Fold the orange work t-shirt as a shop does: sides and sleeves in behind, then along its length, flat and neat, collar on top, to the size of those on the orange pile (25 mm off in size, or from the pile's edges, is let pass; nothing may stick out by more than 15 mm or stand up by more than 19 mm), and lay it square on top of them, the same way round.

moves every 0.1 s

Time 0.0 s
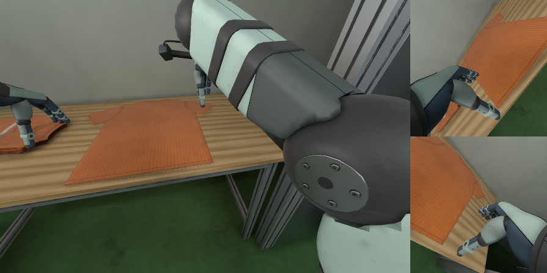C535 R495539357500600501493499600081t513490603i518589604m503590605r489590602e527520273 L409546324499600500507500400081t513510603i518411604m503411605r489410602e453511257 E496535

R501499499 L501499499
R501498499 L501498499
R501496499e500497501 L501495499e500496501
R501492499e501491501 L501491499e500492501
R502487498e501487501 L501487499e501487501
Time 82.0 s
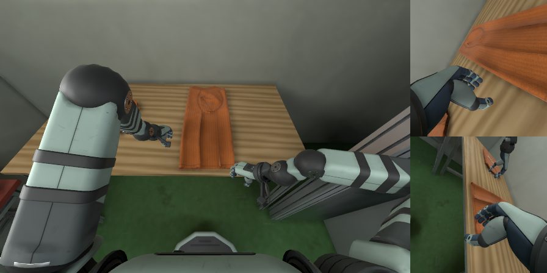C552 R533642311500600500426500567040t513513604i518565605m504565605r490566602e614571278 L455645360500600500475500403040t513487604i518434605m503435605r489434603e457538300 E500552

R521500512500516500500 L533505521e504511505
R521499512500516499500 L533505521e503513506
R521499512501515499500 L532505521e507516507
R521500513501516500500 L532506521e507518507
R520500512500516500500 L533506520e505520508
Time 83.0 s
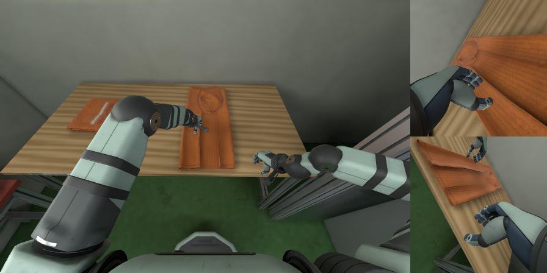C552 R554643324500600500471500596040t513513604i518565605m504565605r490566602e618571269 L488651382500600500475500403040t513487604i518434605m503435605r489434603e463557306 E500552

L508500504
R500499500 L502500500
L499499499
hold
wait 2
L498500499
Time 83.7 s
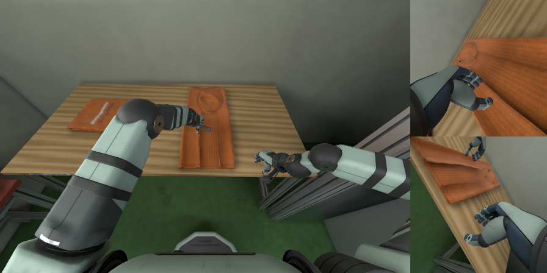C552 R555642325500600500473500596040t513513604i518565605m504565605r490566602e618570270 L490651383500600500475500403040t513487604i518434605m503435605r489434603e464559306 E500552

R497499499 L496500499
L496500499
hold
hold
hold
B501500500
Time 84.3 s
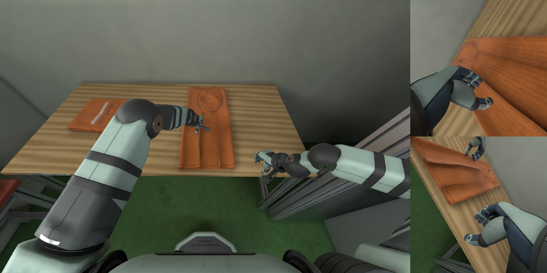C552 R554642325500600500473500596040t513513604i518565605m504565605r490566602e618570270 L489652383500600500475500403040t513487604i518434605m503435605r489434603e464559307 E500552

B505500500
B512500500
R499500501 B520500499
B527500499
B533499499
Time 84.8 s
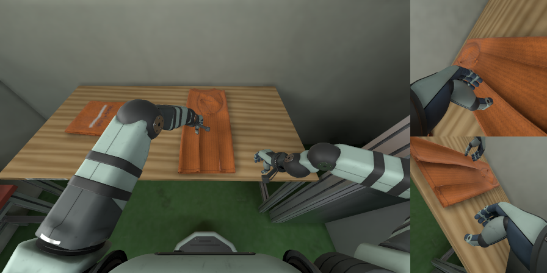C552 R555642326500600500473500596040t513513604i518565605m504565605r490566602e618570272 L489652384500600500475500403040t513487604i518434605m503435605r489434603e464560308 E500552

B539499499
B543499498
B547500498
B550500498
B552499498
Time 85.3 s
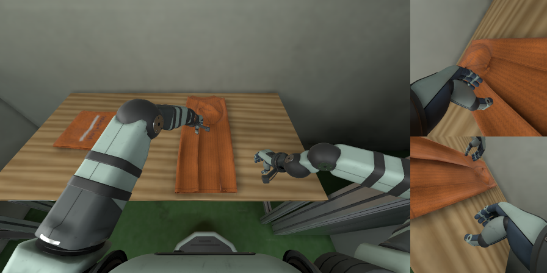C552 R554642325500600500473500596040t513513604i518565605m504565605r490566602e618570271 L489651384500600500475500403040t513487604i518434605m503435605r489434603e464559307 E500552

B553499498
B554499498
B552499498
B551499499
B548500499
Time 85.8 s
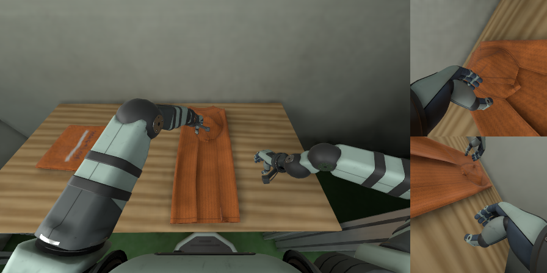C552 R554643325500600500473500596040t513513604i518565605m504565605r490566602e618570270 L489652383500600500475500403040t513487604i518434605m503435605r489434603e464559306 E500552

B544500498
B539499498
B534499499
B528500499
L499499498 B520500499
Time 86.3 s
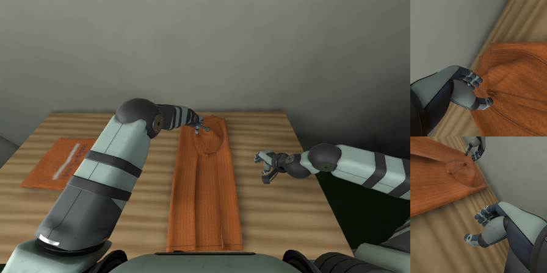C552 R554643324500600500473501596040t513513604i518565605m504565605r490566602e618570269 L489652383500600500475500403040t513487604i518434605m503435605r489434603e464558305 E500552

B514500500
B507500500
hold
hold
hold
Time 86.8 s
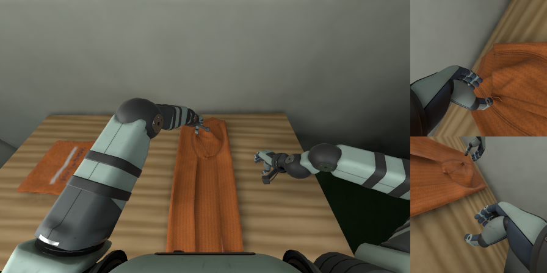C552 R555642325500600500473500596040t513513604i518565605m504565605r490566602e618570270 L489651383500600500475500403040t513487604i518434605m503435605r489434603e464558306 E500552

hold
hold
hold
hold
hold
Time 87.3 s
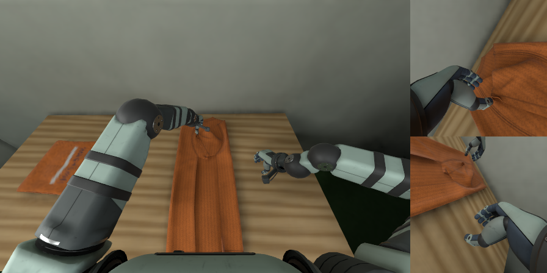C552 R554643325500600500473500596040t513513604i518565605m504565605r490566602e618570270 L489652383500600500475500403040t513487604i518434605m503435605r489434603e464559306 E500552

R495498501 L499501499
R490498504500501500500 L499504499
R485497507500502500500 L499507500
R482496508500502500500 L499508500
R480496508501502500500 L500508500
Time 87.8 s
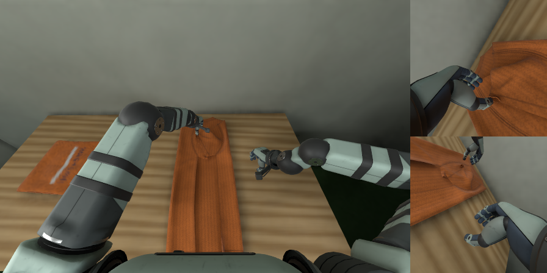C552 R549642328500600499475501597040t513513604i518565605m504565605r490566602e613568278 L489654384500600500475500403040t513487604i518434605m503435605r489434603e464562307 E500552

R479495509501502500500 L500509499
R479495509500503500500 L500509500
R478496509500503500500 L500510500
R478496509500502500500 L500510500
R479496509500502500500 L500509499
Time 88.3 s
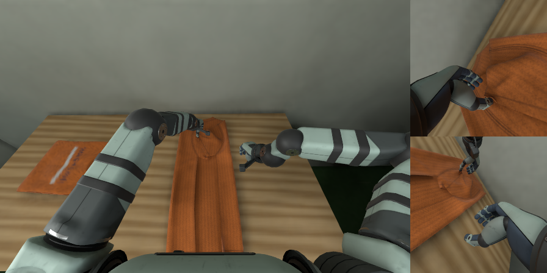C552 R539640333500600500479500598040t513513604i518565605m504565605r490566602e602563291 L489660384500600500475500403040t513487604i518434605m503435605r489434603e464567308 E500552

R479496509500502500500 L500509499
R479495509501502500500e478498517 L500509500
R480495509501503500500e478500516 L500509500
R482496508 L499508500
R485498506500501499500 L499506499
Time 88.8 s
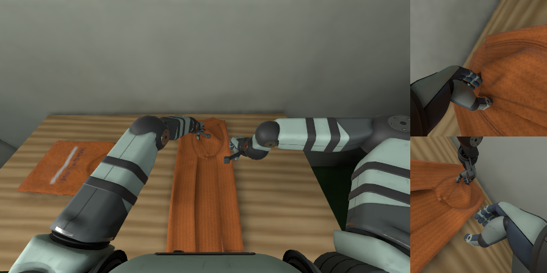C552 R528638338499600500484500599040t513513604i518565605m504565605r490566602e590562299 L490665385500600500475500403040t513487604i518434605m503435605r489434603e465573308 E500552

R488498504500501499500 L499505499
R493498502500501500500
R497498499
hold
L500499498
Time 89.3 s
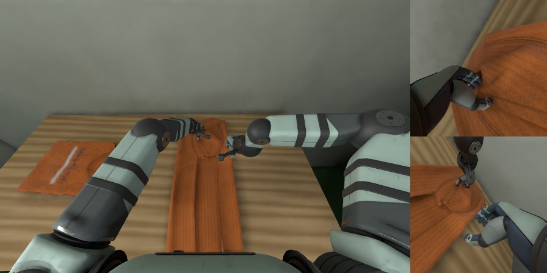C552 R524637340500600500485500599040t513513604i518565605m504565605r490566602e586561302 L490667385500600500475500403040t513487604i518434605m503435605r489434603e465574308 E500552

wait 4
L500499498
hold
hold
hold
Lt500496500i500504500m500504500r500504500
Lt500495500i500505500m500505500r500506500
Lt500495500i500505500m500505500r500506500
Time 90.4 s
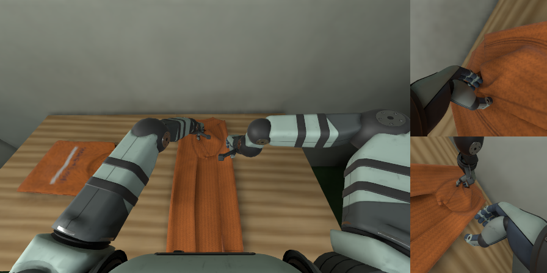C552 R525637340500600500485500599040t513513604i518565605m504565605r490566602e586561302 L490667385500600500475500403034t513484604i517437605m503438605r489438603e465574308 E500552

Lt500496500i500505500m500505500r500506500
Lt500496500i500505500m500505500r500506500
Lt500496500i500505500m500505500r500506500
Lt500496500i500505500m500505500r500506499
Lt500495500i500506500m500505500r500506499
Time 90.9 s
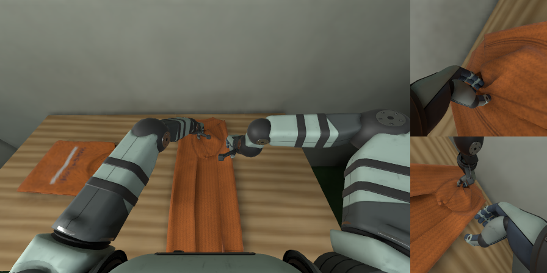C552 R525637340500600500485500599040t513513604i518565605m504565605r490566602e586561302 L490667385500600500475500403021t513479605i517445606m503446605r489447602e465574308 E500552

Lt500495500i500506500m500505500r500506500
Lt500495500i500506500m500505500r500505500
Lt500495500i500506500m500505500r500505500
Lt500495500i500506500m500506500r500505500
Lt500494500i500507500m500506500r500505500
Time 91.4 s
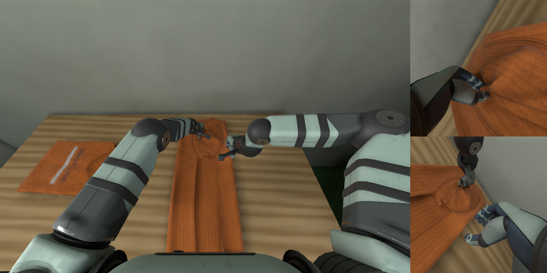C552 R525637340500600500485500599040t513513604i518565605m504565605r490566602e586561302 L490667385500600500475500403008t513473605i518452606m503453606r489455602e465574308 E500552

Lt500494500i500507499m500506500r500505500
Lt499494500i500507498m500506500r500505500
Lt499493499m500506499
Lt501480493i499512495m501507496
Lt504465483i497520490m501511493
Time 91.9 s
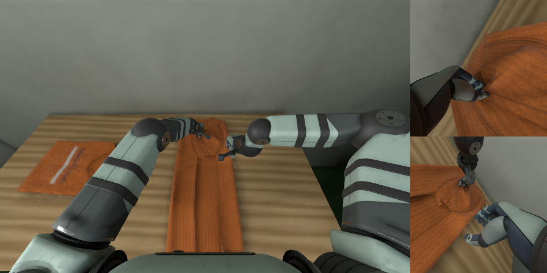C552 R525637340500600500485500599040t513513604i518565605m504565605r490566602e586561302 L490667385500600500475500403000t513471606i519458606m503458607r489462602e465574308 E500552

Lt506455471i495526484m502515490
Lt505456472
hold
hold
Lm502515491
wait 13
L497498498
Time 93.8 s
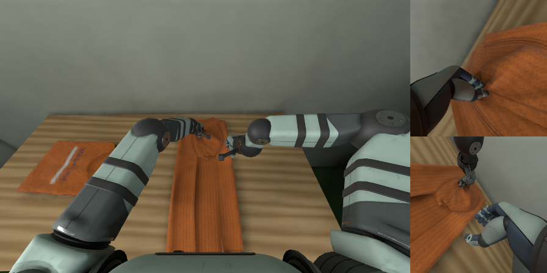C552 R525637340500600500485500599040t513513604i518565605m504565605r490566602e586561302 L490667385500600500475500403000t513469606i518458606m503458606r489462602e465574308 E500552

L496497497
L495495497
L495494496
L494495496
L493496495
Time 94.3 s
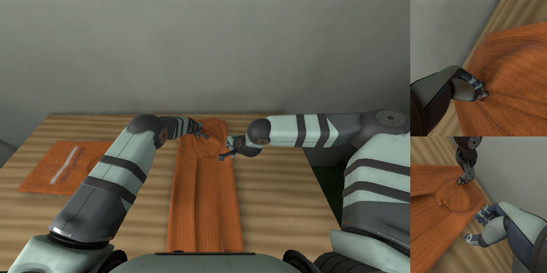C552 R525637340500600500485500599040t513513604i518565605m504565605r490566602e586561302 L488665384500600500475500403000t513469606i518458606m503458606r489462602e464571308 E500552

L493496496
L493497496
L492499495
L492499496
L493500496
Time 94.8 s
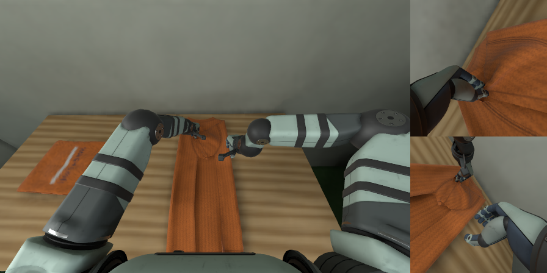C552 R525637340500600500485500599040t513513604i518565605m504565605r490566602e586561302 L484664382500600500475500403000t513469606i518458606m503458606r489462602e462568308 E500552

L493500496
L493501495
L493501496
L494501497
L495501497
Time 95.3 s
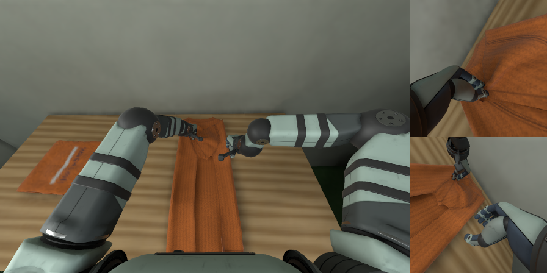C552 R525637340500600500485500599040t513513604i518565605m504565605r490566602e586561302 L481665380500600500475500403000t513469606i518458606m503458606r489462602e460567309 E500552

hold
hold
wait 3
L501499501
L502500502
L503500503
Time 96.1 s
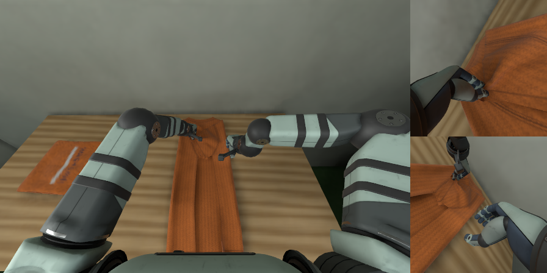C552 R525637340500600500485500599040t513513604i518565605m504565605r490566602e586561302 L481666381500600500475500403000t513469606i518458606m503458606r489462602e460567309 E500552

L503500503
L503500503
L502500502
L502499503
L503499503
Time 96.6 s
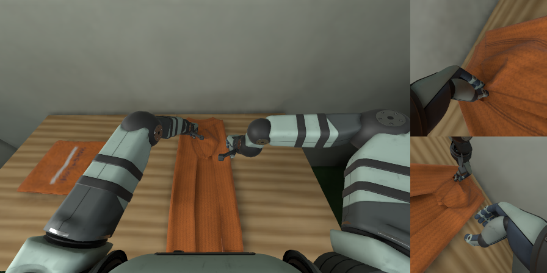C552 R525637340500600500485500599040t513513604i518565605m504565605r490566602e586561302 L482666383500600500475500403000t513469606i518458606m503458606r489462602e461570309 E500552

L503500503
L503500502
L501499501
hold
hold
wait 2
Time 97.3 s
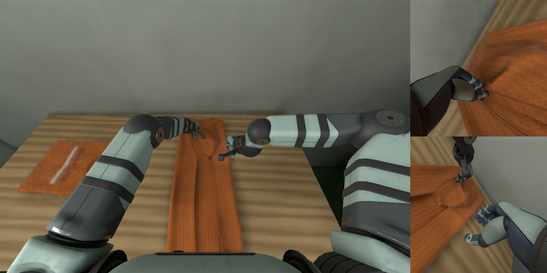C552 R525637340500600500485500599040t513513604i518565605m504565605r490566602e586561302 L484666385500600500475500403000t513469606i518458606m503458606r489462602e461572309 E500552

Lt506458474i496526485m502514492r500499500
Lt503472485i498513493m501504496r499492501
Lt500499497i500491500m500485500r499482501
Lt500518499i500476500m500477499r499475500
Lt500523500i499478500r500479500
Li499482499m500486499r502488499
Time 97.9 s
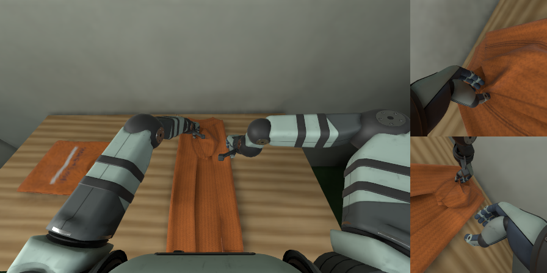C552 R525637340500600500485500599040t513513604i518565605m504565605r490566602e586561302 L484666385500600500475500403030t513481605i518439606m503439605r488438603e461572309 E500552

Lt500508500i499493499r502494499
Li500498500
Lm500499500
hold
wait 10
L499498498
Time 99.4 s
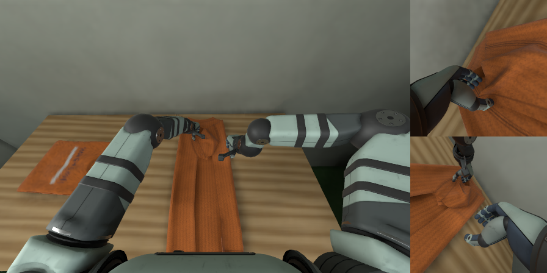C552 R525637340500600500485500599040t513513604i518565605m504565605r490566602e586561302 L484666385500600500475500403045t513489605i517432606m503432605r490432602e461572309 E500552

L499495497
L498491496
L496487494
L495485491
L495483488
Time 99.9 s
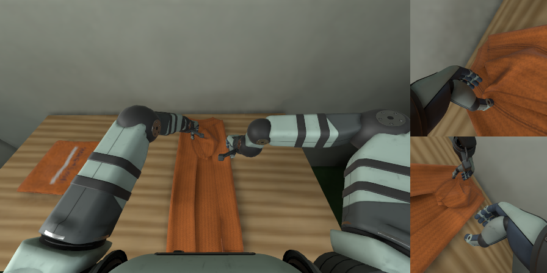C552 R525637340500600500485500599040t513513604i518565605m504565605r490566602e586561301 L483661382500600500475500403045t513489605i517432606m503432605r490432602e461565308 E500552

L494482486
L494482482
L494483479
L493482476
L493482474
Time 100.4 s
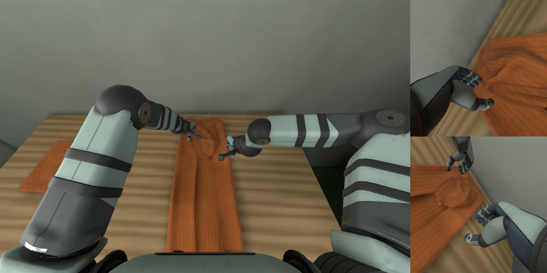C552 R525637340500600500485500599040t513513604i518565605m504565605r490566602e586561302 L480651371500600500475500403045t513489605i517432606m503432605r490432602e460550305 E500552

L493484472
L493486472
L494488476
L496491482
L498495490
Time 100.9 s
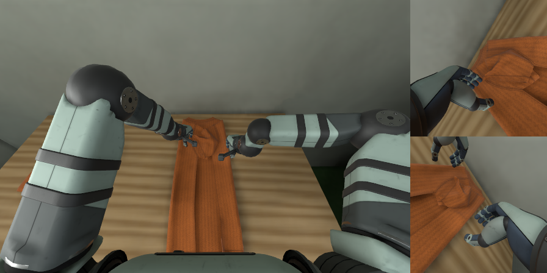C552 R525637340500600500485500599040t513513604i518565605m504565605r490566602e586561302 L477645360500600500475500403045t513489605i517432606m503432605r490432602e459538299 E500552

L499498496
hold
hold
B501500500
B508500500
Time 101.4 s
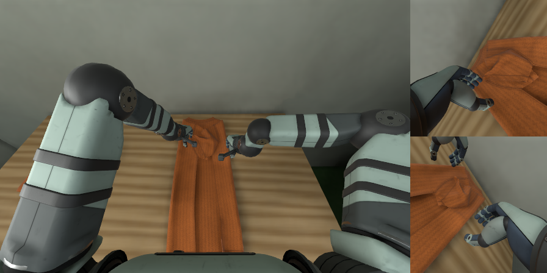C552 R525637340500600500485500599040t513513604i518565605m504565605r490566602e586561302 L477645359500600500475500403045t513489605i517432606m503432605r490432602e459537299 E500552

B519501500
B528501500
B528501500
B520501500
hold
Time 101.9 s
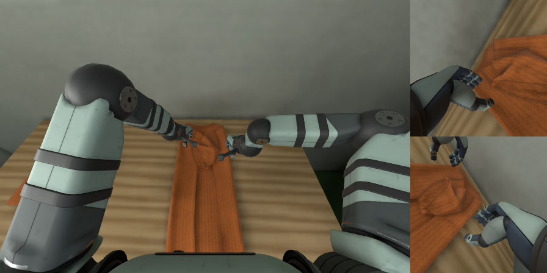C552 R525638339500600499485501599040t513513604i518565605m504565605r490566602e586561299 L477646358500600499475499403045t513489605i517432606m503432605r490432602e459537296 E500552

hold
hold
hold
hold
hold
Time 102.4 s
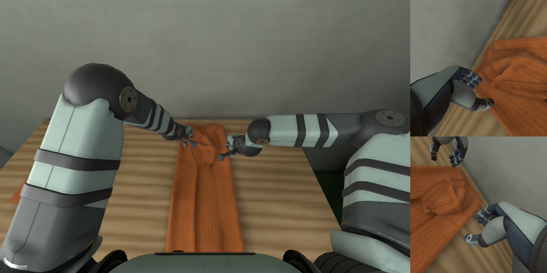C552 R525637340500600500485500599040t513513604i518565605m504565605r490566602e586561303 L477645360500600500475500403045t513489605i517432606m503432605r490432602e459538300 E500552

hold
hold
hold
hold
R491501505t500502500i500498500m500497500r500498500 L495500499500501500500t500497500i500502500m500502500r500502500
